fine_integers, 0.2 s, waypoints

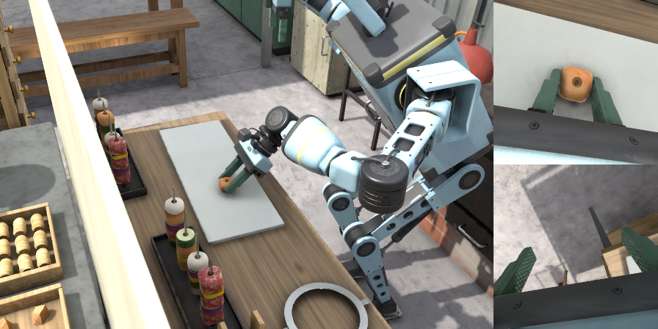R 363 -231 236, 0 0 -100, 0 100 0, 110. L 600 241 32, 70 11 -71, 16 -99 0, 37. Base. Camera 771 1260 848, -17 -79 -59, -98 20 2
36329,-23118,23649,-6,-31415,-4,11000,60038,24114,3198,-28406,-2331,-11727,3726,0,0,0

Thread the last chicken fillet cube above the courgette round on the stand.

36328,-23119,23649,-6,-31415,-4,11000,60039,24113,3949,-28403,-2346,-11705,3474,16,2,2
